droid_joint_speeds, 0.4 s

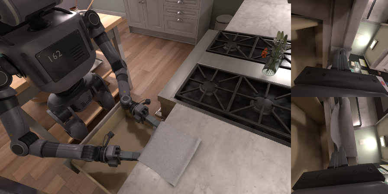R joints 18 25 -38 81 -137 -2 -101, 584 -141 865, 87 47 -10, 9 4 99, 3. L joints 21 3 -48 76 -65 -37 -4, 585 28 882, 99 -13 -9, 9 1 100, 2. Torso joints 419. Camera 833 -293 1537, -45 50 -74, 83 55 -13

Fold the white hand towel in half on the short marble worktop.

[-0.10, -0.02, 0.15, 0.17, -0.04, 0.14, -0.05, 1.00, -0.03, 0.03, 0.01, 0.15, 0.13, -0.04, -0.17, 1.00, 0.000]
